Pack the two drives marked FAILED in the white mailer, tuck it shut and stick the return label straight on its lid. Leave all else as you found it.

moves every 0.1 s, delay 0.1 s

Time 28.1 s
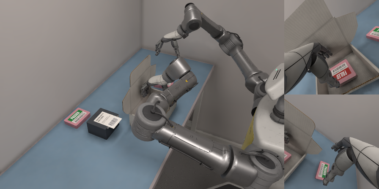C538 R534656541500600500410500544104t509490633i525612635m507613635r489613631e624649561 L517686490500600500590500455094t510504634i525394635m507394636r489394631e505640395

B497498500
B488492500
B475484500
B462476499
B454471499
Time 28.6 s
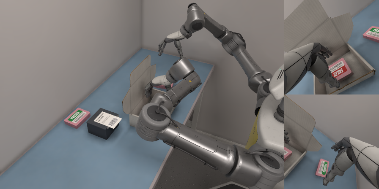C538 R541657542501600500410501544104t509490633i525612635m507613635r489613631e630649561 L524687491501600500590499455094t510504634i525394635m507394636r489394631e511640396

B452469499
L500500499 B457472499
B467478499
B480487499
hold
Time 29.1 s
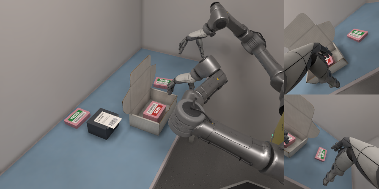C538 R568656546500600500410500545104t509490633i525612635m507613635r489613631e656649564 L551686494500600500589500455094t510504634i525394635m507394636r489394631e536640399

hold
hold
hold
hold
hold
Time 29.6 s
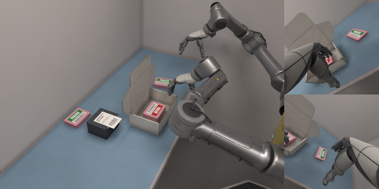C538 R568656546500600500411500545104t509490633i525612635m507613635r489613631e659649564 L550686494500600500589500455094t510504634i525394635m507394636r489394631e538640399

hold
hold
R490492493501500501500t500503501i500497501m500497500r500497500 L497494494502502503500
R479484487502500503500t501506501i500494501m500493500r500493500 L495489490504505506500
R467477480503500505500t501509500i500491500m500491500r500491500 L490485484505508508500
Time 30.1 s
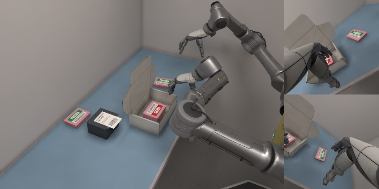C538 R565655545499600500411499545103t509492634i525610636m507611635r489611631e657649564 L550685493498600501588503453094t510504634i525394635m507394636r489394631e538640398

R459474477503500506500t502510500i500490499m500490500r500490500 L487485480506509509500
R454475475503500506500t502509500i500491499m500490500r500490500 L485487478508510510500
R451478473503500506500t502509500i500491500m500489500r500490500 L483491476509511510500
R448482471504500507500t502510500m500490500r500490500 L481496474509511510500
R446486470504500507500t501504500i500494500m500495500r500495500 L480499473510511510500e491518449
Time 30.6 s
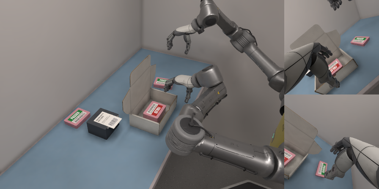C538 R543643533490599505411489544070t511507634i525594635m506594635r489594631e637642556 L542679484482597516577524440094t510504634i525394635m507394636r489394631e534641381

R445488471504500507500t501503500i500495500m500497500r500497500 L480500474510511510500
R445489471504500507500t500503500i500498500 L481501474510511510500
R446488471504500508500t501511499i500495500m500496499 L483504476510510509500
R446487471504500508500t500501500i500499500m500499500r500499500 L485507480509509509500
R449486473504500508500e462493460 L490509486508508507500
